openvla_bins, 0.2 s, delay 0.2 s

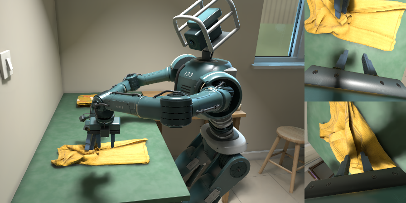R -286 213 1157, -18 96 -23, 22 27 94, 31. L -184 168 1006, -8 82 57, 99 0 13, 40. Base. Camera 616, 3 -94 -33

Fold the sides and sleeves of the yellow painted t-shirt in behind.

128 129 126 128 128 128 72 128 128 128 128 128 128 93 128 128 128
